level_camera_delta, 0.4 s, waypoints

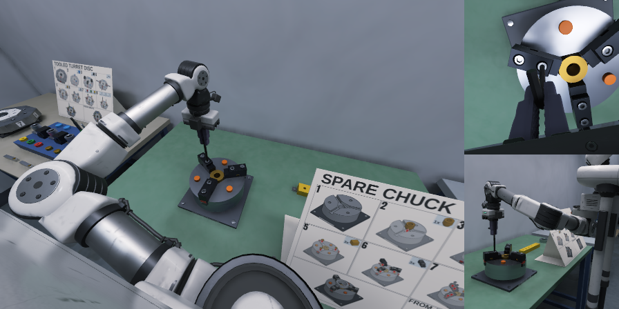R -101 360 443, 0 100 0, 93 0 -36, 8. Base. Camera 614, 0 70 72, 100 0 0

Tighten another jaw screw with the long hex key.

R500497500500493501492 B500500500
